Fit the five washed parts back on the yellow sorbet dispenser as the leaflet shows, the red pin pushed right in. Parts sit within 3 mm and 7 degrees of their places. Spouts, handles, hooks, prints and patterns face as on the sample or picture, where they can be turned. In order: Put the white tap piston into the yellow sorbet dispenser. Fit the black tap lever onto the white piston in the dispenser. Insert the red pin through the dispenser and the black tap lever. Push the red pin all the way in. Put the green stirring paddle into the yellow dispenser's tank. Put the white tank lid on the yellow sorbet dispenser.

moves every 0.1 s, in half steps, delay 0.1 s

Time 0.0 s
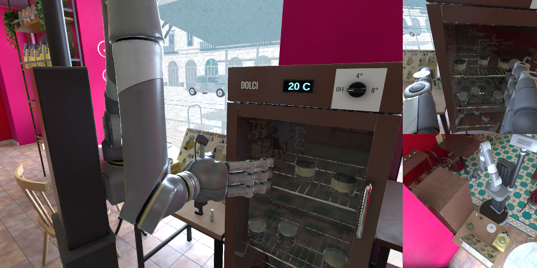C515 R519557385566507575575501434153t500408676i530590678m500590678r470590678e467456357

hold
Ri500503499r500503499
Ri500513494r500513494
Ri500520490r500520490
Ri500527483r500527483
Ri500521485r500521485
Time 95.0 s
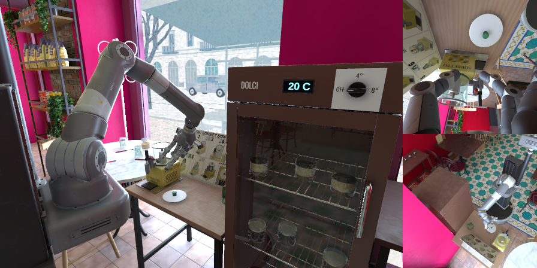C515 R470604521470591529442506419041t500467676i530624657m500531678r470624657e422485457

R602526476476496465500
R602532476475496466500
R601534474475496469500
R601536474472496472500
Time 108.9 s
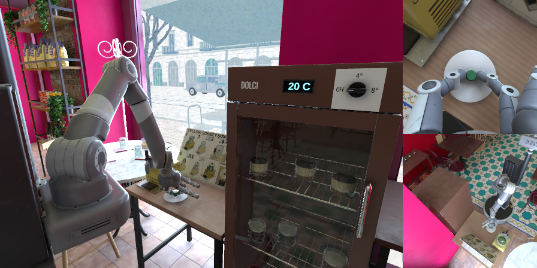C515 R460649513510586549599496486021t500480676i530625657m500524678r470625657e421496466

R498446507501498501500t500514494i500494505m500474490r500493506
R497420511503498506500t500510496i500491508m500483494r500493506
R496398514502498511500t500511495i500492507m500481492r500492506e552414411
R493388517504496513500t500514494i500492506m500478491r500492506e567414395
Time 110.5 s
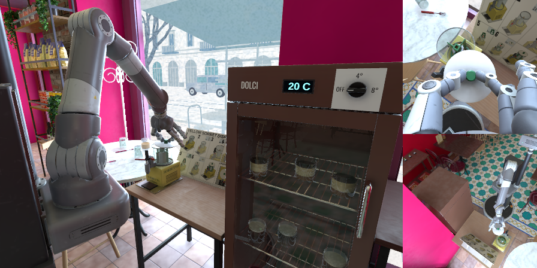C515 R447583540502586551599504489017t500481675i530601674m500521678r470596676e416465429

R456514598498504489500i500497501r500499500
R464522580499502493500i500496502
R480522550
R490518528501500499500
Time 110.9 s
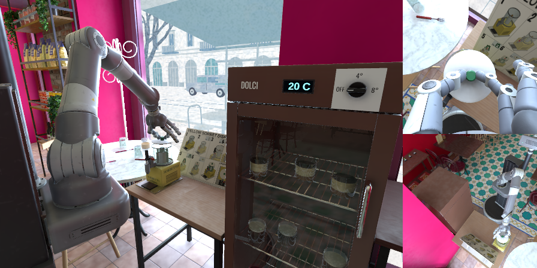C515 R438586560509587548599497487017t500481675i530596676m500521678r470594676e403475445

R498510510
hold
hold
hold
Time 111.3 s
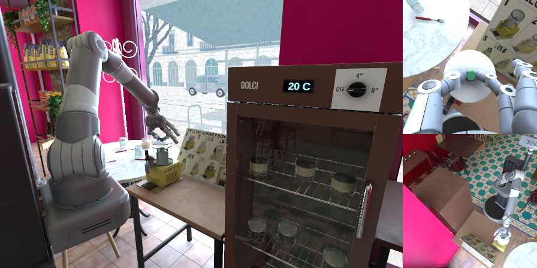C515 R438588562510587549599496487017t500481675i530595677m500521678r470594676e402477448

R499508501
R496516501
R497518500
R499518499
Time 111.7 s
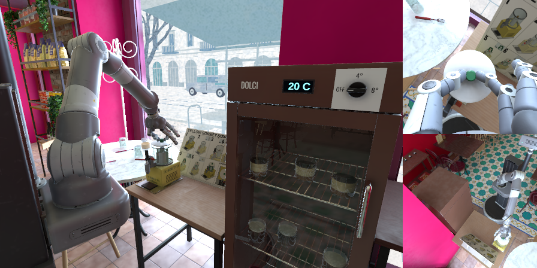C515 R437590562510587549599496487017t500481675i530595677m500521678r470594676e402478449

R500514500
R500512500
hold
hold
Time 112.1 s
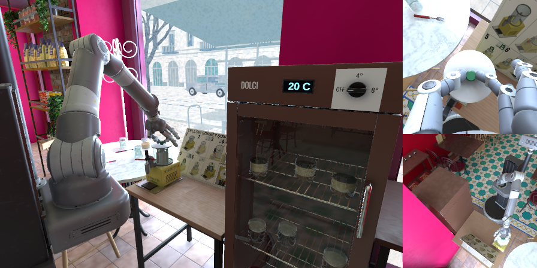C515 R437593563510587549599496487017t500481675i530595677m500521678r470594676e402479450

hold
Rt500515494m500474489
Rt500505498m500491497
R500500500t500499500m500501500
R500498500t500498500m500502500
R500488497t500497500m500503500
R499472493t500496500m500503500
